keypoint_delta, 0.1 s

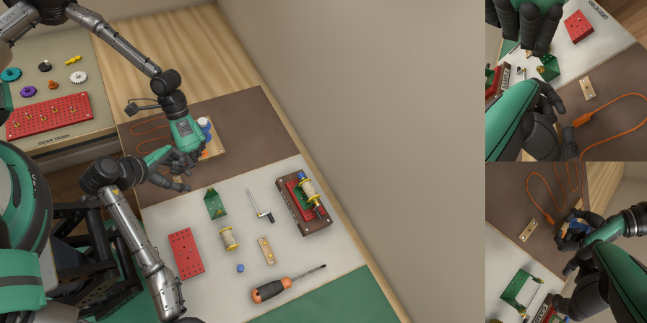R -95 673 329, 78 62 -11, -8 27 96, 19, tips 15 23 124, 16 70 125, 6 43 74, -10 40 66, -21 39 60. L -114 758 439, -1 100 0, -50 -1 86, 11, tips 17 -28 106, 18 -65 107, 6 -44 73, -10 -40 65, -22 -39 59. Base. Camera 785, 5 87 50, 100 -6 0

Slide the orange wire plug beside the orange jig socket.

R500500500500499496500501505t500498500i500502500m500500501r500500500l500500500 L498516501498501503502501495t501500501i500499500m500500500r500500501l500500501 B500500500
